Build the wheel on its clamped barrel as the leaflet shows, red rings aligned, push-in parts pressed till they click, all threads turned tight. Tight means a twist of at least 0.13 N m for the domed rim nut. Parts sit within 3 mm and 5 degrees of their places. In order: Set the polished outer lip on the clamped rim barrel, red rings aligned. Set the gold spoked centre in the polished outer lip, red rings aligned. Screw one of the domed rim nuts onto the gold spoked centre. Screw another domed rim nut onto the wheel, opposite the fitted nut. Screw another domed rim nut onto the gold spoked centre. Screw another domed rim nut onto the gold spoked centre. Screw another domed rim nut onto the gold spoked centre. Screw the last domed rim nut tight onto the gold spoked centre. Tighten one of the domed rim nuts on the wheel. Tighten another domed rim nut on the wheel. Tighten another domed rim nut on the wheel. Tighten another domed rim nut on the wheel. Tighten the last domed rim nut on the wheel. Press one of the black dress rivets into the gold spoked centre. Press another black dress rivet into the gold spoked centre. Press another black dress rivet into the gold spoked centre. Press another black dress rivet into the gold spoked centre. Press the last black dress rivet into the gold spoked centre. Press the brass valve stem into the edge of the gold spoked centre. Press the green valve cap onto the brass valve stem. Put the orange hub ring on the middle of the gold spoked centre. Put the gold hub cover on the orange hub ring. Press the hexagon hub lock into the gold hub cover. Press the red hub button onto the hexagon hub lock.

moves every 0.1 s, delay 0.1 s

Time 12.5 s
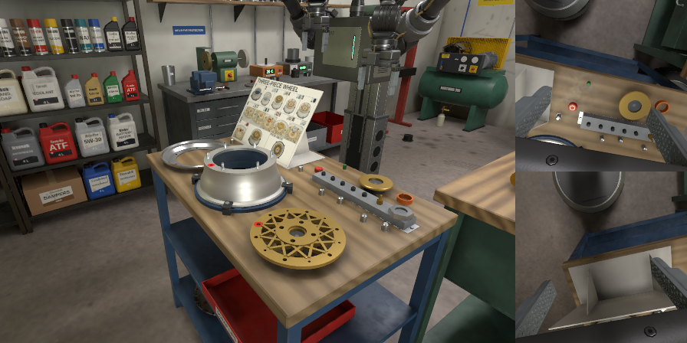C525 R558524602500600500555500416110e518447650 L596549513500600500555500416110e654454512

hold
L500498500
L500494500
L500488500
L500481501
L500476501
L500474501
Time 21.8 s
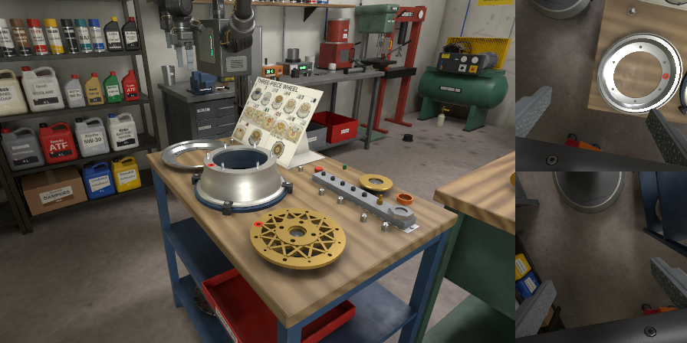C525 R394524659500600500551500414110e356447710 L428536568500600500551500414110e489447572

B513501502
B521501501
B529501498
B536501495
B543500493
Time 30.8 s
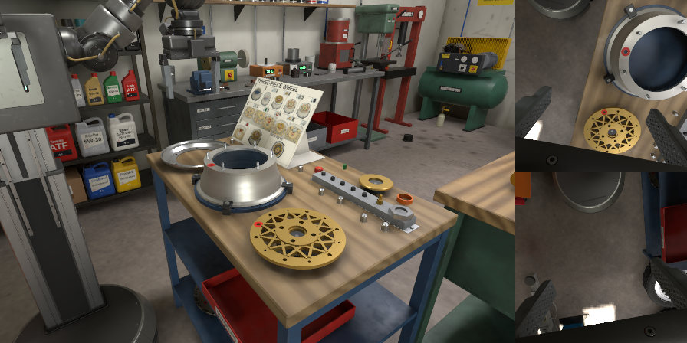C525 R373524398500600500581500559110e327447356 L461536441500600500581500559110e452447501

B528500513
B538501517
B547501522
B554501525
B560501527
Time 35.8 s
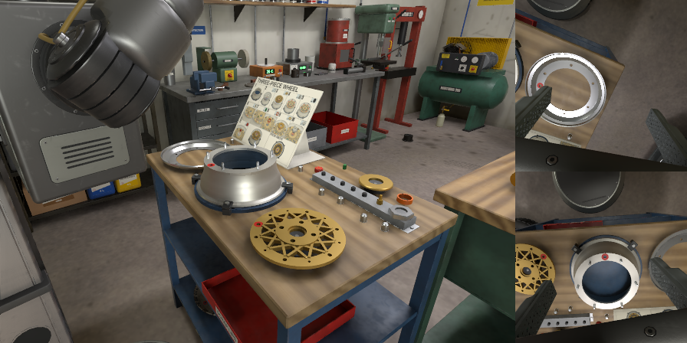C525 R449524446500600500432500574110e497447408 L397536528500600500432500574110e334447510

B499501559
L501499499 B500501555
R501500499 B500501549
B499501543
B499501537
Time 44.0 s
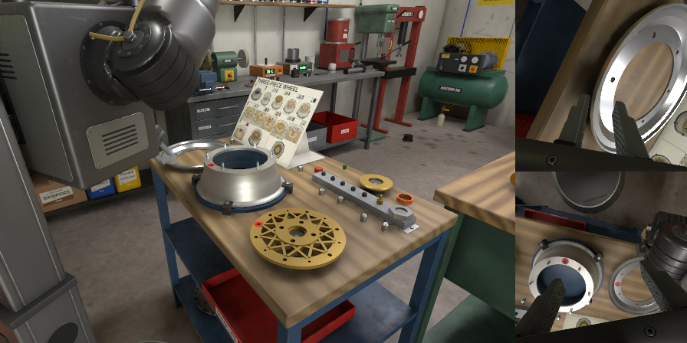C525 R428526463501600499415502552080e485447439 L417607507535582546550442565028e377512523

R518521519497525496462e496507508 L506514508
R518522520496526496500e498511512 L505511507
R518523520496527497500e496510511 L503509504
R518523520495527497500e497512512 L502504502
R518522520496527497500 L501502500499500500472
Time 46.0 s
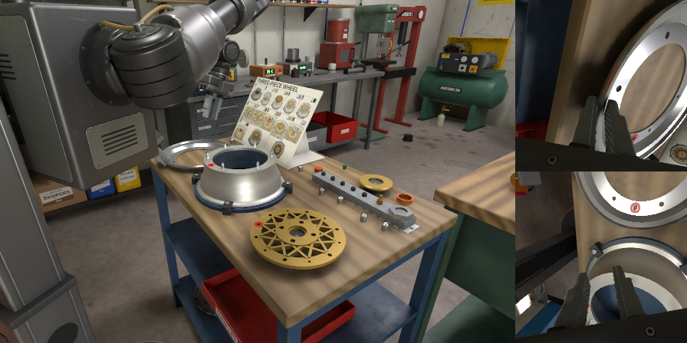C525 R459569503472592472565539565028e491487460 L413614516547582533566442548011e331526526

R515522524498526505500 L488501522501520501500
R515522524498527505500 L490501522501520502500
R515522524498527505500 L491501522500520502500
R515522524499526505500 L494501522500520502500
R516522525499526506500 L495501523501520501500
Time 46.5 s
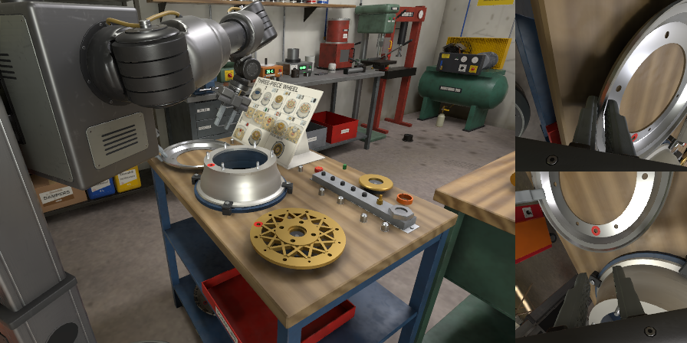C525 R467580514455588484583548528028e496502462 L408614526556581515578442523010e316523523

R516523525500527506500 L496501523501520501500
R515524524500525505500 L498501523501520501500
R513527520501521504500 L499501521501518502500
R509529516501515503500 L501501518501516502500
R506531510501510502500 L501501513502511501500
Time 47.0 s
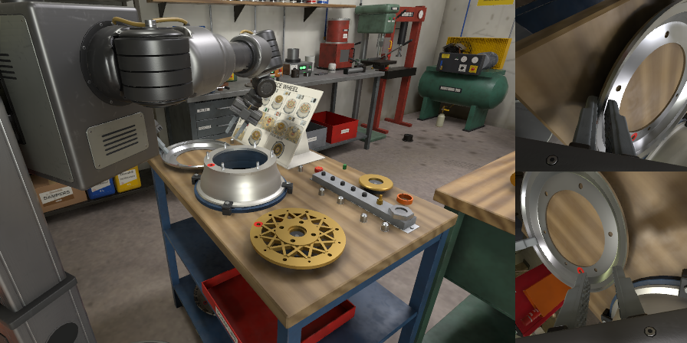C525 R474591525444583505583556492028e501516460 L407614537558581495581442496010e318520524

R503529506 L500501509502507501500
R500522502 L499501504501503501500
R499515501 L499501502
hold
R500503500500501500500
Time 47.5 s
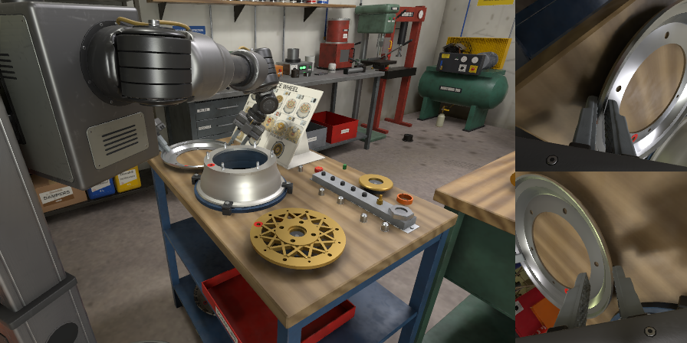C525 R476604528443582510581557486028e498526460 L407614541557581489580442486010e322519525

R500500500
hold
hold
hold
R498503501500499500500
R496506501
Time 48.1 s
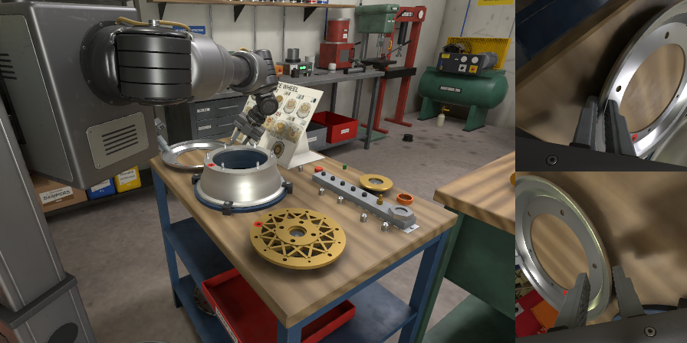C525 R476605528444582511580557485028e498526460 L407614541557581489580442486010e322520525

R493511502
R492513503500499500500
R490515503
R490514502
R492513501
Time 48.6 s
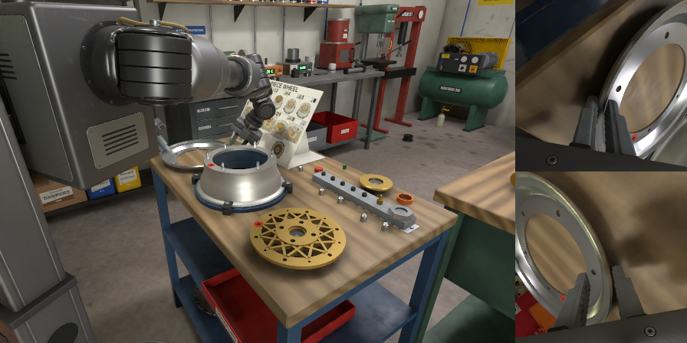C525 R473609529443582510581558486028e492530462 L407614541557581489580442486010e322519525

R494509501
R497505501
R499502500500500500472
R501501500
R502502500
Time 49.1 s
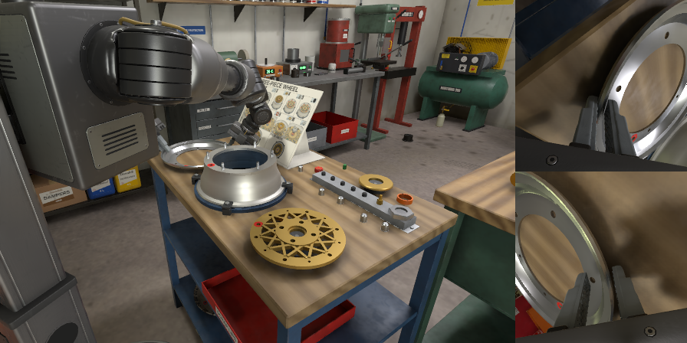C525 R470614530443582509581558486028e489533462 L407614541557581489580442486010e322520525

R503502500
R501501500
hold
hold
hold
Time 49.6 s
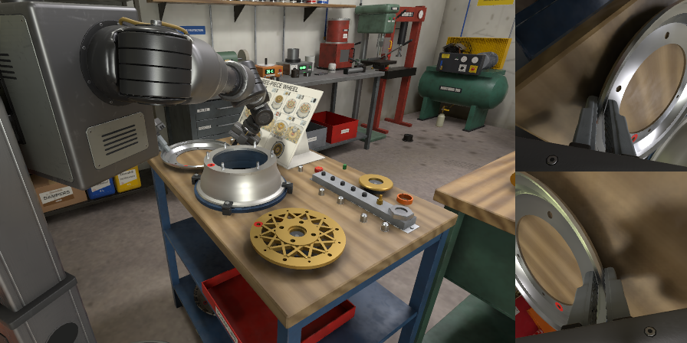C525 R471614530443581510580558486010e489534462 L407614541557582489580442486010e322519525

hold
R501496500 L500497500
R501491500e503493501 L500491500
R501481500e507486501 L500481500e498484500
R501472498e513480500 L501472498
R503463495e522475497 L502463496
R505457492 L504458493
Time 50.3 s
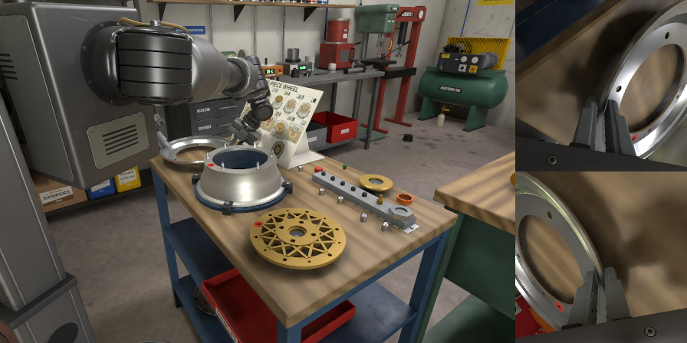C525 R471608530443582510580558486010e492529462 L407608541557582490580442486010e321515525

R508453489 L508454490
R511453484500501500500 L511453486500501500500
R514455477500502500500 L515455482500503501500
R518459470500503500500 L519460479500504501500e509474500
R522468462499506500500 L524469475500507501500e518478502
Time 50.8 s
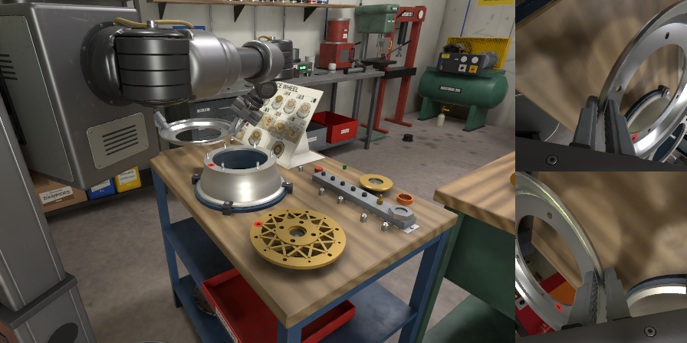C525 R475587524444582511581557485010e512518454 L411587536557582489580442485010e318503524

R525476455499509500500e558497450 L529477474500510500500e525482504
R526485448499512500500e557501440 L533485473500513500500
R525491443500514500500e553506434 L535491474501515500500
R524496439499515501500e546510431 L537496473501517501500
R523498438499516501500 L539498474501518501500
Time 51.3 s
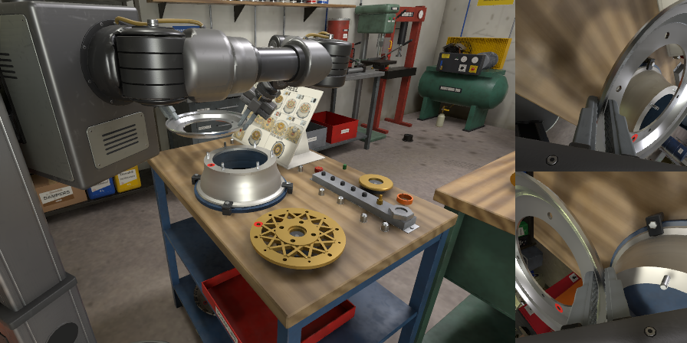C525 R486576502447582520577557472010e539518428 L426576524554582480577442473010e330495525

R521499439499516501500 L540499474501518500500
R520500440499516500500 L540499474501518500500
R519500440498516500500 L541500473501517500500
R518501442498516500500 L541500473501517500500
R517502446498514501500 L539501473501515500500e551498492
